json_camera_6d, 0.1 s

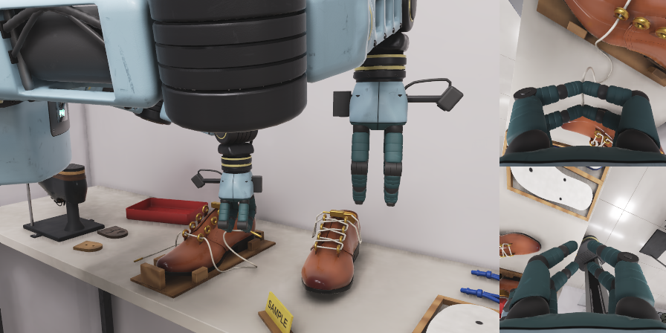R 156 30 535, 2 98 18, -28 18 -94, 12, tips 19 -14 131, 19 14 131, -19 14 131, -19 -14 131. L -22 139 861, 2 98 19, 18 -19 97, 0, tips 19 5 108, 19 -6 109, -19 -6 108, -19 6 108. Base. Camera 396, -2 -98 -18
{"right": {"position": [0.156, 0.030, 0.535], "rotation": [0.960, 0.034, -0.277, -0.278, 0.178, -0.944], "gripper": 0.012, "thumb": [0.019, -0.014, 0.131], "index": [0.019, 0.014, 0.131], "middle": [-0.019, 0.014, 0.131], "ring": [-0.019, -0.014, 0.131]}, "left": {"position": [-0.022, 0.139, 0.861], "rotation": [-0.983, -0.011, 0.181, 0.180, -0.188, 0.966], "gripper": 0.000, "thumb": [0.019, 0.005, 0.108], "index": [0.019, -0.006, 0.109], "middle": [-0.019, -0.006, 0.108], "ring": [-0.019, 0.006, 0.108]}, "base": [0.000, 0.000, 0.000]}

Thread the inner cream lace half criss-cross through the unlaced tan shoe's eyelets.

{"right": {"position": [0.156, 0.030, 0.535], "rotation": [0.960, 0.033, -0.277, -0.278, 0.178, -0.944], "gripper": 0.012, "thumb": [0.019, -0.014, 0.130], "index": [0.019, 0.014, 0.131], "middle": [-0.019, 0.014, 0.131], "ring": [-0.019, -0.014, 0.131]}, "left": {"position": [-0.025, 0.129, 0.863], "rotation": [-0.929, 0.086, -0.359, -0.369, -0.160, 0.916], "gripper": 0.000, "thumb": [0.019, -0.002, 0.103], "index": [0.019, 0.005, 0.100], "middle": [-0.019, 0.004, 0.100], "ring": [-0.019, -0.005, 0.100]}, "base": [0.000, 0.000, 0.000]}
